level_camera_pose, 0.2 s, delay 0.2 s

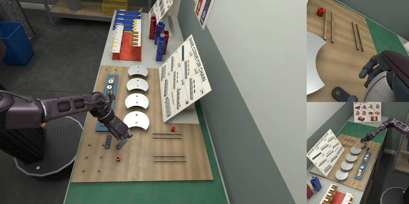R -69 631 308, 3 100 4, 85 0 -53, 20, tips 13 17 90, 14 62 91, 5 36 62, -8 33 55, -18 33 50. Base. Camera 1527, 8 78 61, 99 -11 0
R483658327503600504585500447020t500500500i500500500m500500500r500500500l500500500 B500500500

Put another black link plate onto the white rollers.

R484659325503600504584500446020r500500499
